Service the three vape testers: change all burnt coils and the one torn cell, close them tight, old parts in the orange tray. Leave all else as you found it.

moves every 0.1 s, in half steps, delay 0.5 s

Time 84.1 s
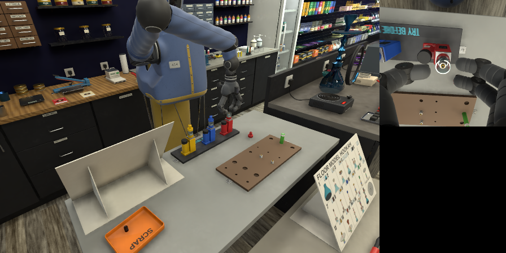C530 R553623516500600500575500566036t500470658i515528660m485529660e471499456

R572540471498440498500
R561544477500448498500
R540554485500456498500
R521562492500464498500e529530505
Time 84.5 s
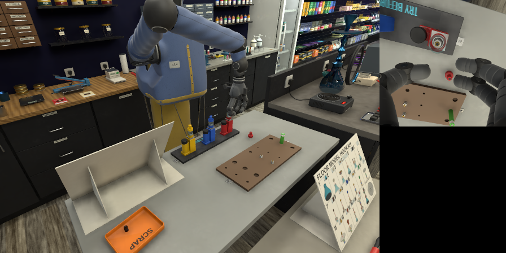C530 R567629510499600501553500585036t500470658i515528660m485529660e481500459

R508556499500474498500
R502542502498484498500
R499522504
R499508504
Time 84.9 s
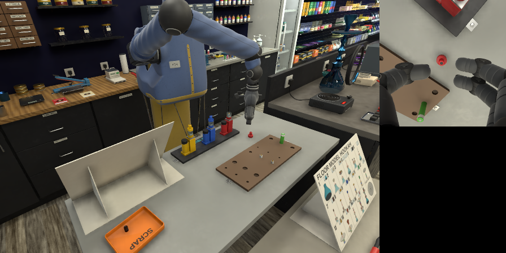C530 R579639504499600501515500599036t500470658i515528660m485529660e491506462

R500500502500500498500
R500498502
R500500502t500505500i500496500m500496500
R500516502t500504500i500499500m500499500
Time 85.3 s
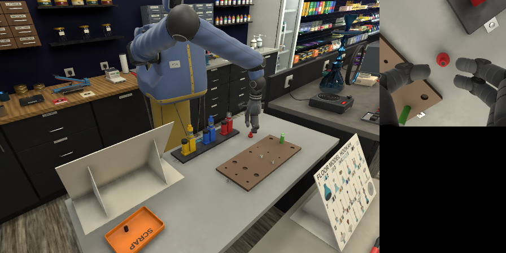C530 R580649504499600500502500600036t500470658i515528660m485529660e495510463

R498534502t500505499i500498499m500498499
R498538502t500499500i500500501m500500501
R500532502t500500499i500498500m500499500
R502524502t500502499i500497499m500497499
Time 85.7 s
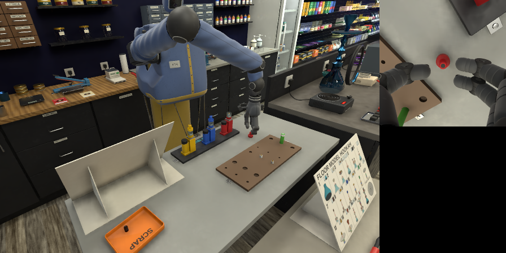C530 R580649504500600500502500600036t500470658i515528660m485529660e494510462

R500516502t500501501i500498500m500497500
R500506502t500500501i500499500m500499500
Ri500500501m500499501
Rt500501500i500499500m500499500
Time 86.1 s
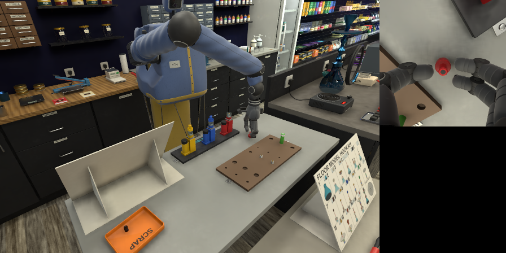C530 R580657503500600500502500600030t500473658i515526660m485527660e496516462

Rt500502500i500497500m500497500
Rt500505500i500495500m500495500
hold
Rt500504500i500495500m500495500
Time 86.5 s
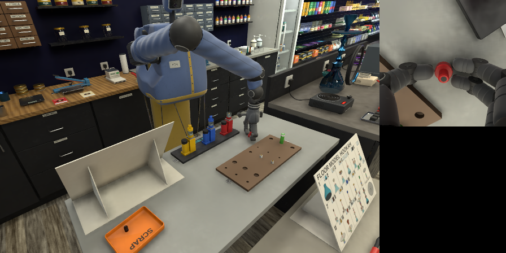C530 R580659503500600500502500600027t500474658i515524660m485524660e496518461

Rt500498500i500501500m500495500
Rt500499499i500499499m500499499
Rt500502498i500498499m500499499
Rt500504498
Rt500502500i500499500m500501500
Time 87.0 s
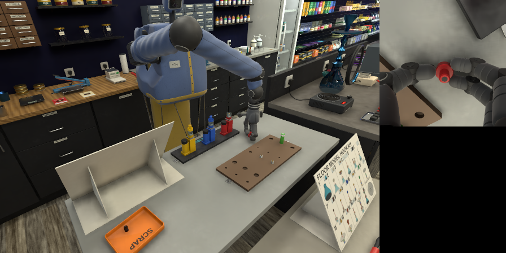C530 R580659503500600500502500600019t500478659i515520660m485520660e496518461

Rt500501500m500499500
Rt500502499i500498499m500499499
Rm500498499
Rt500503499i500497499m500497499
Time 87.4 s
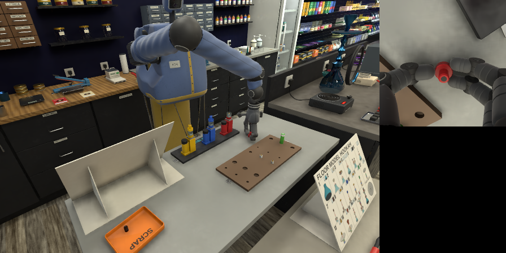C530 R580659503500600500502500600019t500478658i515520660m485519660e496518461

R500490502t500503499
R500478502
R500462502500486500500t500503499i500497499m500497499e493468505
R501448504500462500500i500496499e492448512
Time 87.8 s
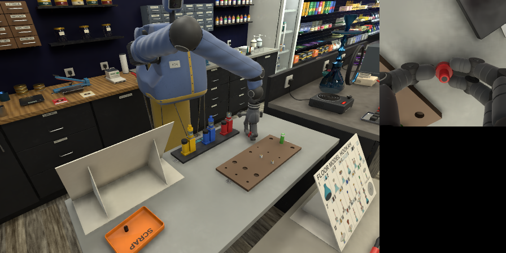C530 R580659503500600500502500600019t500478658i515520660m485519660e496518461

R501438504500438500500t500504499e493436517
R501436504500420500500m500497499e492430522
R502438500500410500500e492428526
R502444502500410500500m500496498e495434527
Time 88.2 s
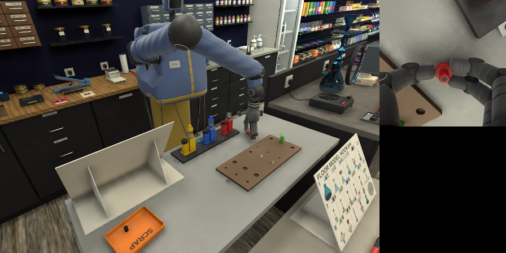C530 R580655503500600500498500600018t500478658i515519660m485519660e495514462

R499446504500408500500t500504498e493434530
R491450508500408500500e491440528
R483456509500408500500e486440527
R474464513500408500500e484444525
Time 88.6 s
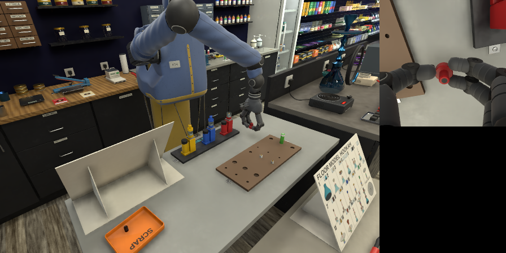C530 R580642503501600500445501584017t500479658i515517659m485519660e494499467

R469472518500410500500e484450523
R465478518500410502500e483454521
R463480519500408502500e484456523
R461482521502408500500e482456523
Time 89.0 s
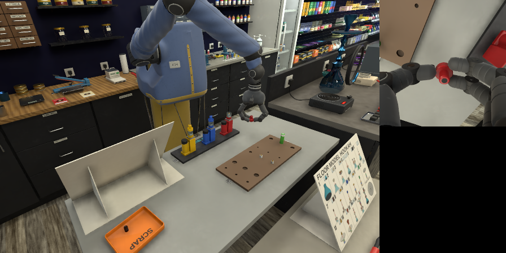C530 R578632504501600500405501530017t500479658i515517659m485519660e492484473

R459480521502408500500
R459478521500408500500
R457478522500408500500
R453476522500408500500e477456528
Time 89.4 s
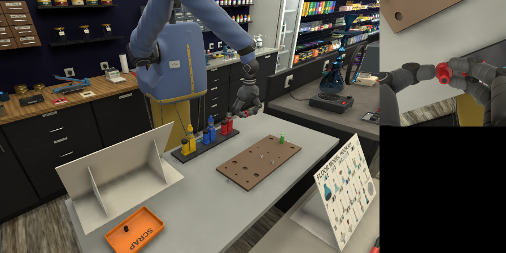C530 R571627508500600500407500463017t500479658i515517659m485519660e488473479

R451478523500416502500e477458528
R454484524500426502500e477468520
R463496521500444502500e486484511
R480512512500466500500
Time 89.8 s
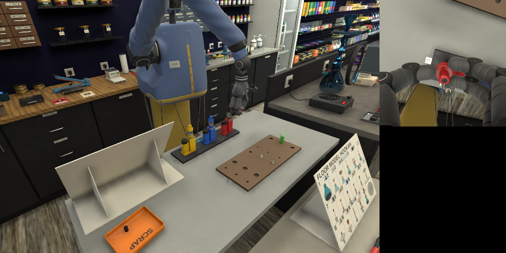C530 R560623512501600500460500408017t500479658i515517659m485519660e483462485

R493518505502486500500
hold
R501500504500500502500t500502499i500499499
hold
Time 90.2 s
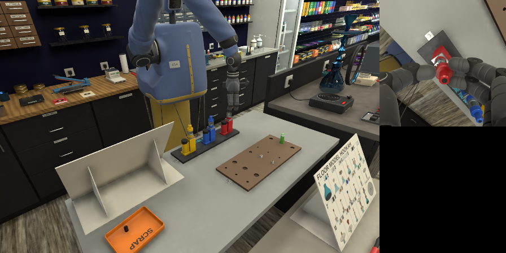C530 R551621516501600500508499400017t500479658i515517659m485519660e479455490

hold
hold
R503504504t500503499i500499500
R505510503
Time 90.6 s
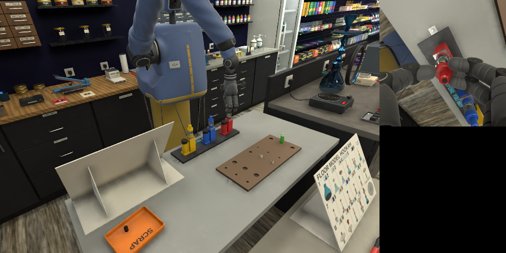C530 R550623516500600501512500401017t500479658i515517659m485519660e479456489

R505510503498498498500
R503508504
R501506504500500500500
R501506504500504500500
